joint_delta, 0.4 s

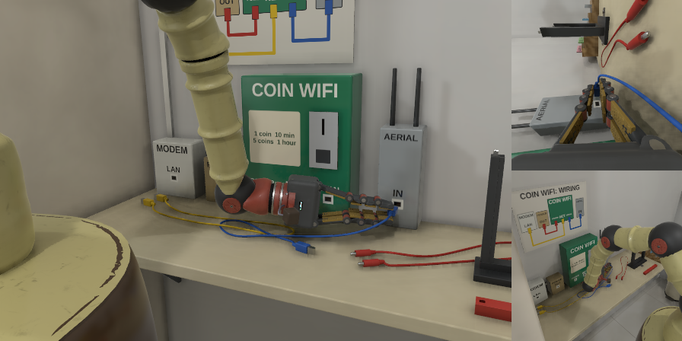R joints 10 42 55 63 -104 78 71, 605 -363 54, 13 -98 -11, -3 11 -99, 12. Torso joints 238. Camera -227 -362 350, 93 27 -25, 27 -96 -3

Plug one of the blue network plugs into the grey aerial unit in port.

R500507498495498505499488
